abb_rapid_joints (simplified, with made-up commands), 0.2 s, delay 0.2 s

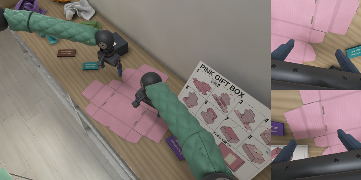R joints 98 45 -114 106 -89 71 -125, 762 -217 129, 0 0 -100, -7 100 0, 110. L joints 87 33 -96 95 -92 79 -114, 819 76 145, 0 -6 -100, -7 100 -6, 110. Torso joints 802. Base. Camera 310 -502 1037, 45 36 -82, 63 -78 0
T_ROB_R: MoveAbsJ [98.5,45.2,-114.1,105.6,-89.4,70.6,-124.7], v10, fine, tool0;
T_ROB_R: g_MoveTo 110.0;
T_ROB_L: MoveAbsJ [86.9,33.3,-96.5,95.0,-92.2,78.8,-114.1], v10, fine, tool0;
T_ROB_L: g_MoveTo 110.0;
Set_torso [801.8];
Set_base [0.0,0.0,0.0];

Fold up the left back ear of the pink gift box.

T_ROB_R: MoveAbsJ [94.7,43.6,-115.9,102.4,-91.9,66.7,-125.2], v300, fine, tool0;
T_ROB_L: MoveAbsJ [85.3,32.3,-99.3,93.3,-93.6,75.3,-114.4], v300, fine, tool0;
T_ROB_L: g_MoveTo 87.0;
Set_torso [797.7];
Set_base [0.0,-0.1,0.0];
